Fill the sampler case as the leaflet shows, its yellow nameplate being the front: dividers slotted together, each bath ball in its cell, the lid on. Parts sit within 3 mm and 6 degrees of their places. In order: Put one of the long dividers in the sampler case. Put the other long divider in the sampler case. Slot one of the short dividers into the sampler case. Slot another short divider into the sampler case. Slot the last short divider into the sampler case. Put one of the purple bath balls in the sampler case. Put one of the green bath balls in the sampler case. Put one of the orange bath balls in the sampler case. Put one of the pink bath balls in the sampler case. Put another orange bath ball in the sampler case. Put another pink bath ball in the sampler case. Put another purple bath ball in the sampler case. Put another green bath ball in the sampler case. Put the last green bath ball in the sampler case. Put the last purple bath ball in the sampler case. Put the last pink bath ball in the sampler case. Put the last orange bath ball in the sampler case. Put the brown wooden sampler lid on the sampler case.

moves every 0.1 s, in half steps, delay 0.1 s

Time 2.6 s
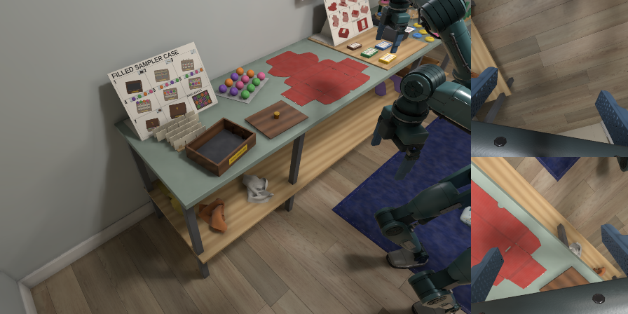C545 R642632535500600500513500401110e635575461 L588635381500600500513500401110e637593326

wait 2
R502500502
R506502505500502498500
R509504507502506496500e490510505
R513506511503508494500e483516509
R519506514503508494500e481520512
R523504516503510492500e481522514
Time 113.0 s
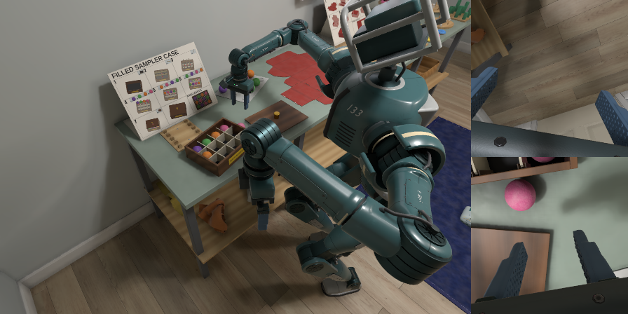C545 R498688511503600501417502556053e555626559 L507646357500600500508500400110e563608309

R497522440e458488476
R497532470
R499538490
R500526500
hold
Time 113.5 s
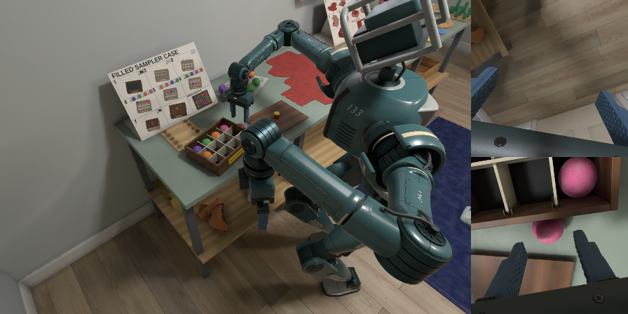C545 R498695503503600501417502556053e548625556 L507646357500600500508500400110e563608309

hold
hold
R502518498
R502538498
R502546498
R500542500
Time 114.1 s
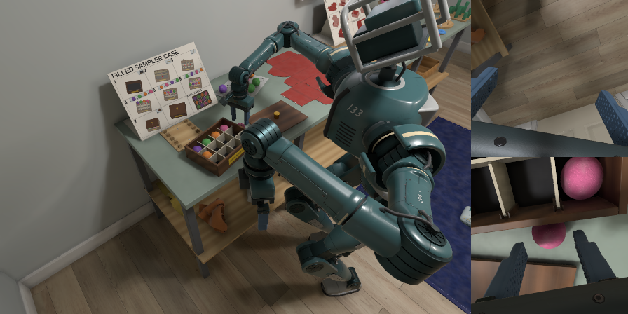C545 R498700502503600501417502556053e548627555 L507646357500600500508500400110e563608309

R500526500
hold
hold
R500500500500500500486
hold
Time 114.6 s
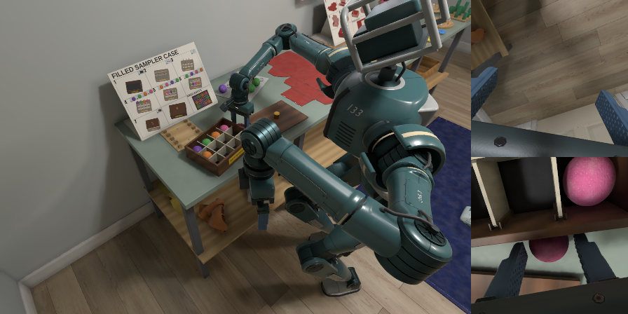C545 R498705502502600500417502556053e547628555 L507646357500600500508500400110e563608309

hold
hold
hold
R500498500500500498495
hold
hold
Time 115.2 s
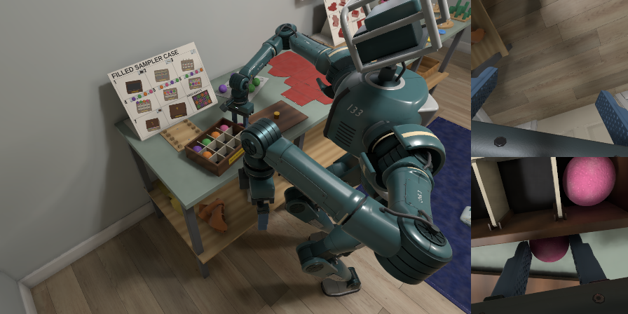C545 R498705502503600501417503556043e547628555 L507646357500600500508500400110e563608309

R500500500
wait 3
R502500498
hold
R500500500
hold
hold
R502480500
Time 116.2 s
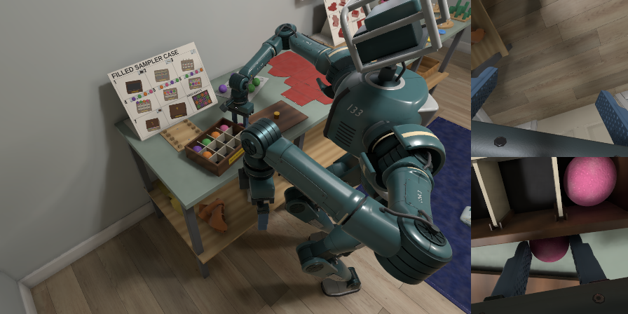C545 R498705502503600501417502556043e547628555 L507646357500600500508500400110e563608309

R502458502
R502428504
R502412500
R495424490500502500500e498474496
R484450475e479472484
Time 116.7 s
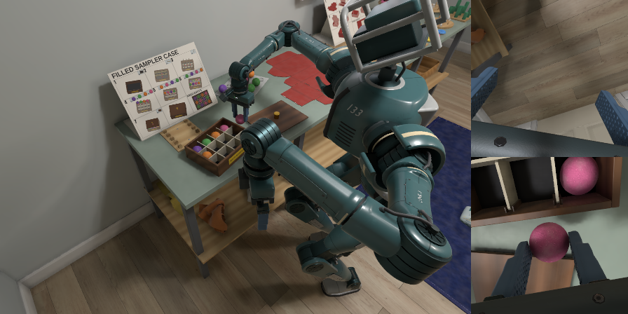C545 R499689502503600500417502556043e549624556 L507646357500600500508500400110e563608309

R464480449500504500500
R446500427500506500500
R439508414500506500500
R437510412500504500500
R437510412498504500500
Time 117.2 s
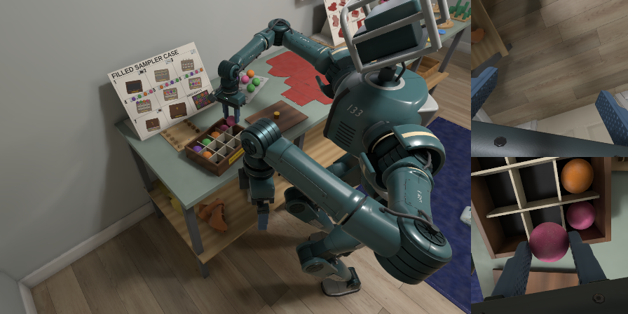C545 R486686485503600501420502559043e531620540 L507646357500600500508500400110e563608309

R441510417498506502500
R454506434
R468504455500502502500
R482502478
hold
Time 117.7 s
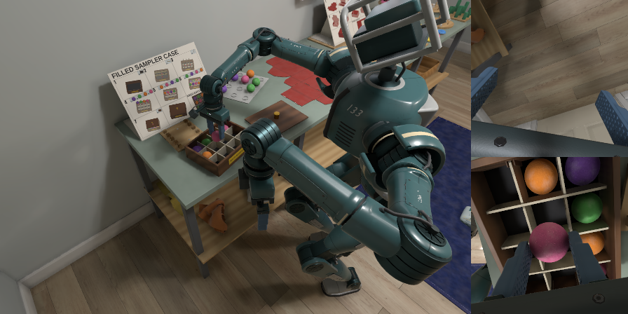C545 R474688468503600501422502562043e520621525 L507646357500600500508500400110e563608309

hold
hold
R500516502500502500500
R500532502502502500500e496506496
R500542502
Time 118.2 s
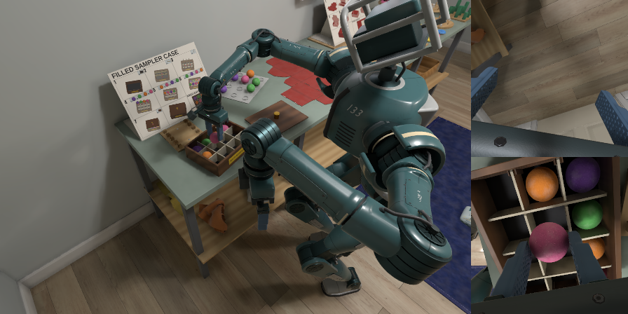C545 R474692468503600501422502563043e520622525 L507646357500600500508500400110e563608309

R500540500
R500532500
R500522500500500500510
hold
hold
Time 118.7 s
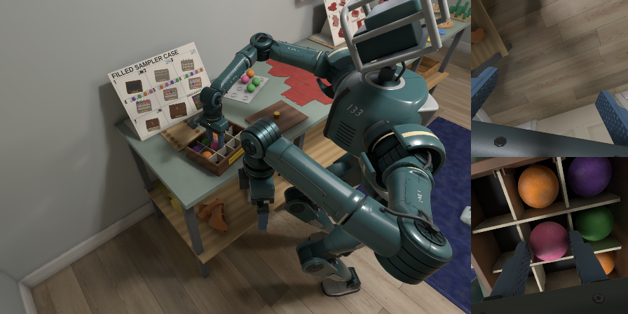C545 R474699468503600501422501563052e519625524 L507646357500600500508500400110e563608309

hold
R500500500
R500500500500500500493
hold
hold
hold
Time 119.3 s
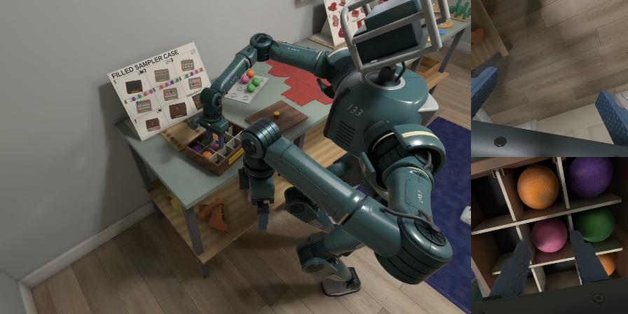C545 R474699468503600501422501563046e519625524 L507646357500600500508500400110e563608309

hold
R500474500
R500448502
R503442514498502502500
R509452531496506504508
R515474562495510506500
R518496588493512505500
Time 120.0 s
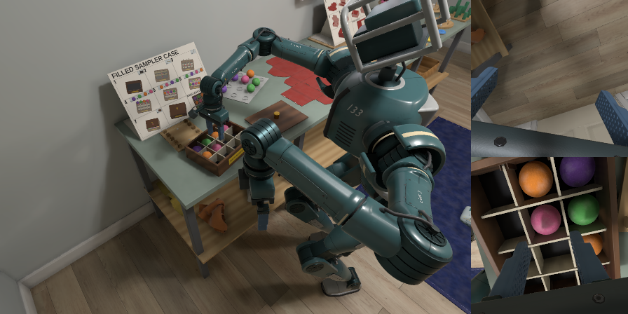C545 R476687475500600499425500566054e525620533 L507646357500600500508500400110e563608309

R521508602491514507500
R521508604493514507500e577510581
R523508604493514507500e580508571
R523508604493514507500
R523508606493514507500
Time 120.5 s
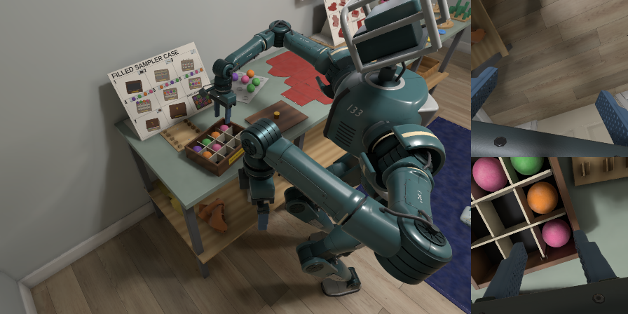C545 R481689500493599492433501574054e546624554 L507646357500600500508500400110e563608309

R521508606493514509500
R519508606495514510500
R517508608495514508500
R512508610495514510500
R509508609495514510500
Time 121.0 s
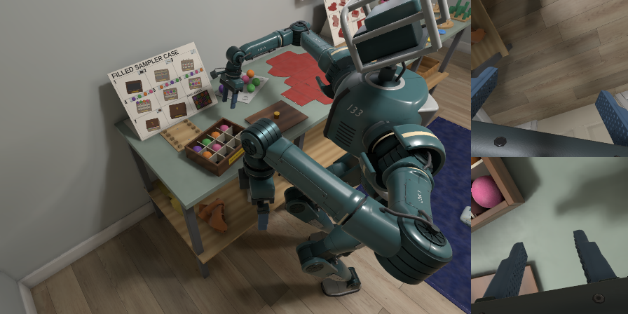C545 R486691529483598488443501582054e568630564 L507646357500600500508500400110e563608309

R502506611495514510500
R494504610495514510500
R490506610495514510500
R486506609497514510500
R482504609497516510500
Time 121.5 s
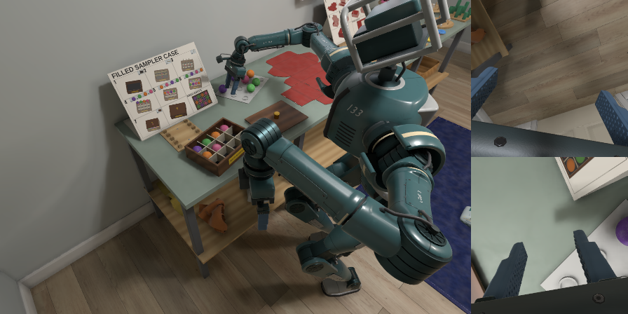C545 R485693558473595485455501589054e576633566 L507646357500600500508500400110e563608309

R481504603497514510500
R483502581497510508500
R489502555499508506500
R494500528
hold
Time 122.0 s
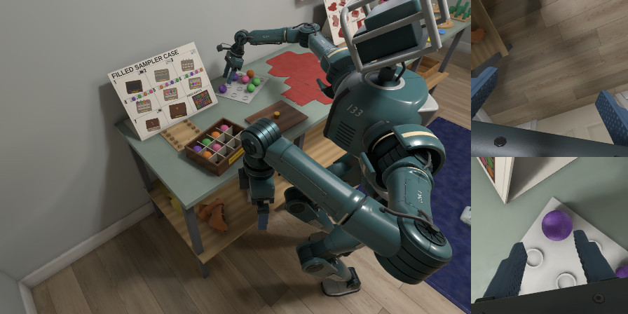C545 R481693580464592486464500593054e572632565 L507646357500600500508500400110e563608309

hold
hold
R496510500
R492524497
R484540495
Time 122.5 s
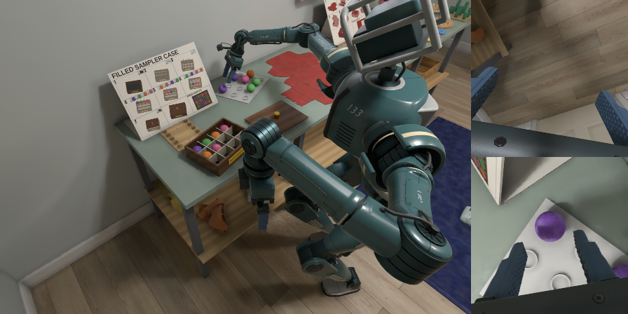C545 R480696580464592486464500593054e571633565 L507646357500600500508500400110e563608309

R480548494
R482542494
R488528495
R494514497
hold
